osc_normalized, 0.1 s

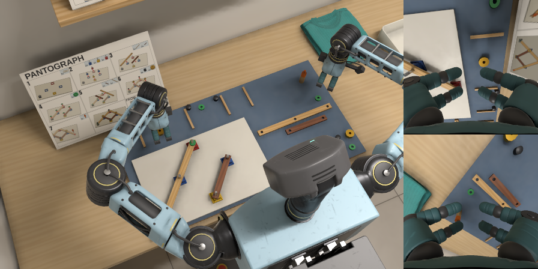R 466 -388 955, 0 0 -100, -67 74 0, 24, tips 19 -20 109, 19 20 109, -19 21 109, -19 -20 109. L 525 195 927, 0 0 -100, 100 -10 0, 25, tips 19 21 109, 19 -21 109, -19 -20 109, -19 20 109. Base. Camera -139 309 2242, 41 -16 -90, -39 -92 -1

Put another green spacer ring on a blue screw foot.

[0.017, 0.012, -0.093, 0.000, 0.001, -0.063, 0.56, 0.000, 0.000, 0.000, 0.000, 0.000, 0.000, 0.000, 0.000, 0.000, 0.000, 0.000, 0.000, 0.048, 0.105, 0.028, -0.004, 0.002, -0.112, 0.54, 0.000, 0.000, 0.000, 0.000, 0.000, 0.000, 0.000, 0.000, 0.000, 0.000, 0.000, 0.000, 0.000, 0.000, 0.000]
